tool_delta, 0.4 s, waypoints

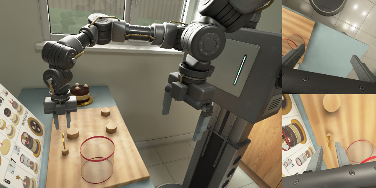R -261 453 571, 0 100 0, 94 0 34, 30. L 135 253 380, 0 100 0, 53 0 -85, 110. Base. Camera 615, 5 43 90, 99 -12 0

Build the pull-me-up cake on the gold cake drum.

R487498506500500498500 L500499501500500500500 B500500500
